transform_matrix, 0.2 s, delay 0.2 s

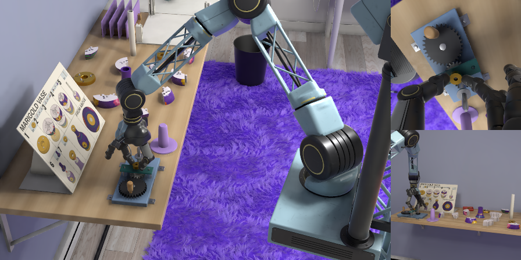R 694 -5 81, -1 0 -100, 96 -28 -1, 22, tips 0 -24 175, 30 103 173, 0 21 177, -30 105 172. Base. Camera -39 1374 1388, 28 -75 -60, -94 -35 0
matrix: 0.276 0.961 -0.007 0.694 0.961 -0.276 0.000 -0.005 -0.002 -0.007 -1.000 0.081; gripper: 0.022; thumb: 0.000 -0.024 0.175; index: 0.030 0.103 0.173; middle: 0.000 0.021 0.177; ring: -0.030 0.105 0.172
base: 0.000 0.000 0.000

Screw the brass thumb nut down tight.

matrix: 0.456 0.890 -0.007 0.694 0.890 -0.456 0.002 -0.005 -0.002 -0.007 -1.000 0.081; gripper: 0.024; thumb: 0.000 -0.025 0.176; index: 0.030 0.107 0.171; middle: 0.000 0.023 0.178; ring: -0.030 0.106 0.172
